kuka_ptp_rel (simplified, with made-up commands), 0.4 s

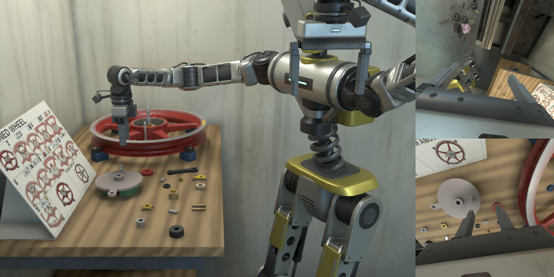R joints 67 58 -57 80 -104 101 48, 490 -399 142, 0 0 -100, -50 -87 0, 46. L joints 161 60 -126 95 -56 115 -85, 340 350 433, 0 0 -100, 89 -46 0, 110. Torso joints 466. Base. Camera 930 961 616, -46 -83 -32, -87 49 -1

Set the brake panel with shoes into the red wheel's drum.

R: PTP_REL {A1 1.13, A2 -12.49, A3 -2.99, A4 -8.64, A5 -4.59, A6 -2.63, A7 3.39}
L: PTP_REL {A1 0.05, A2 0.00, A3 0.02, A4 0.06, A5 0.03, A6 0.01, A7 0.07}
